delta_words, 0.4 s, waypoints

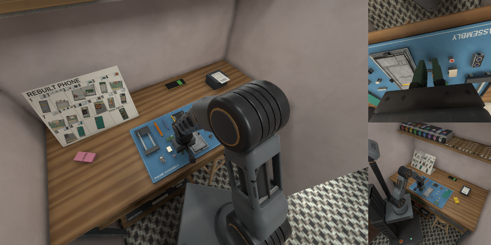R -2 648 327, 0 100 0, -86 0 -52, 15. Base. Head 10 53. Camera 696, 0 80 61, 100 0 0

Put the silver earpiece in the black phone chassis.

R right 6 up 10 away 76 tipaway 0 close 5 B500500500
